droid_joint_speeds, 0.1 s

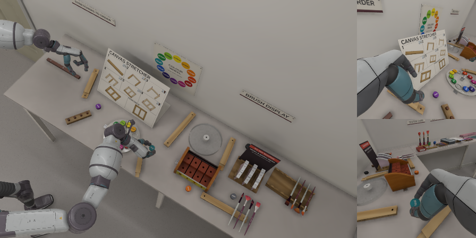R joints 80 21 -86 78 22 -94 157, 875 -92 104, 61 8 -79, 11 -99 -1, 15, tips 21 32 153, 23 80 156, 9 54 84. L joints 92 84 -94 100 112 -31 17, 652 459 223, 5 -59 -81, -100 -8 0, 31, tips 21 -23 154, 22 -93 155, 9 -54 93. Torso joints 547. Base. Camera 652 -585 1682, 25 35 -90, 91 -40 10

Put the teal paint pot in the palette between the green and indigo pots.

[-0.02, -0.12, -0.01, 0.35, 0.00, -0.32, 0.10, 1.00, 0.000, 0.000, 0.000, 0.000, 0.000, 0.000, 0.000, 0.000, 0.000, -0.01, 0.00, -0.01, 0.01, -0.01, 0.00, 0.01, 0.74, 0.000, 0.000, 0.000, 0.000, 0.000, 0.000, 0.000, 0.000, 0.000, 0.003, 0.000, 0.000, 0.00]
